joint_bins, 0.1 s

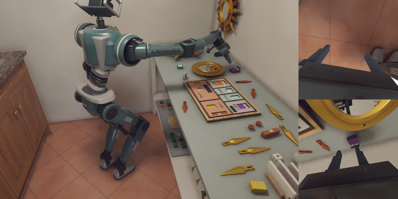R joints 90 49 -90 53 -115 68 52, 654 -525 906, 40 -37 -84, 68 73 0, 43. L joints 9 28 -108 31 -143 2 -112, 96 375 295, -1 1 -100, 0 -100 -1, 110. Torso joints 307. Base. Camera -707 -1122 1532, 58 59 -56, 70 -72 -4

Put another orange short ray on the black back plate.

128 128 128 128 128 128 128 99 128 127 126 127 129 127 129 255 128 126 116 128
